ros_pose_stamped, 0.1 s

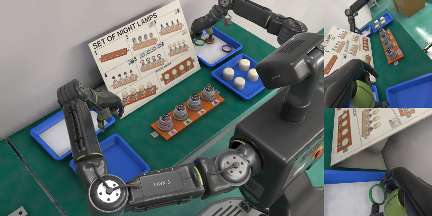R 636 -296 34, 0 -1 -100, 60 80 -1, 25, tips 16 19 106, 16 75 107, 6 44 71, -9 40 63, -21 39 57. L 431 312 171, -2 0 -100, -17 98 0, 40, tips 15 -9 124, 15 -84 125, 7 -43 74, -10 -40 66, -22 -39 59. Base. Camera -256 712 1106, 50 -44 -75, -66 -75 0
right_pose: {position: {x: 0.6363, y: -0.2962, z: 0.0336}, orientation: {x: 0.319, y: 0.948, z: -0.003, w: 0.001}}
right_gripper: {position: 0.0252}
right_thumb: {thumb_x: 0.0161, thumb_y: 0.0193, thumb_z: 0.1062}
right_index: {index_x: 0.0162, index_y: 0.0754, index_z: 0.1073}
right_middle: {middle_x: 0.0062, middle_y: 0.0436, middle_z: 0.0714}
right_ring: {ring_x: -0.0094, ring_y: 0.0399, ring_z: 0.0630}
right_little: {little_x: -0.0209, little_y: 0.0389, little_z: 0.0570}
left_pose: {position: {x: 0.4313, y: 0.3122, z: 0.1706}, orientation: {x: 0.088, y: -0.996, z: 0.002, w: 0.008}}
left_gripper: {position: 0.0397}
left_thumb: {thumb_x: 0.0150, thumb_y: -0.0090, thumb_z: 0.1244}
left_index: {index_x: 0.0152, index_y: -0.0839, index_z: 0.1251}
left_middle: {middle_x: 0.0066, middle_y: -0.0434, middle_z: 0.0745}
left_ring: {ring_x: -0.0099, ring_y: -0.0399, ring_z: 0.0657}
left_little: {little_x: -0.0216, little_y: -0.0388, little_z: 0.0595}
base: {forward: 0.0000, left: 0.0000, turn_left: 0.000}

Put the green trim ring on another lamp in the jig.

right_pose: {position: {x: 0.6003, y: -0.2884, z: 0.0620}, orientation: {x: 0.260, y: 0.966, z: -0.004, w: 0.001}}
right_gripper: {position: 0.0102}
right_thumb: {thumb_x: 0.0162, thumb_y: 0.0229, thumb_z: 0.1054}
right_index: {index_x: 0.0172, index_y: 0.0715, index_z: 0.1063}
right_middle: {middle_x: 0.0062, middle_y: 0.0437, middle_z: 0.0684}
right_ring: {ring_x: -0.0095, ring_y: 0.0400, ring_z: 0.0604}
right_little: {little_x: -0.0200, little_y: 0.0389, little_z: 0.0543}
left_pose: {position: {x: 0.4309, y: 0.3125, z: 0.1707}, orientation: {x: 0.088, y: -0.996, z: 0.002, w: 0.008}}
left_gripper: {position: 0.0394}
left_thumb: {thumb_x: 0.0149, thumb_y: -0.0085, thumb_z: 0.1244}
left_index: {index_x: 0.0153, index_y: -0.0841, index_z: 0.1250}
left_middle: {middle_x: 0.0066, middle_y: -0.0434, middle_z: 0.0746}
left_ring: {ring_x: -0.0099, ring_y: -0.0399, ring_z: 0.0658}
left_little: {little_x: -0.0214, little_y: -0.0389, little_z: 0.0593}
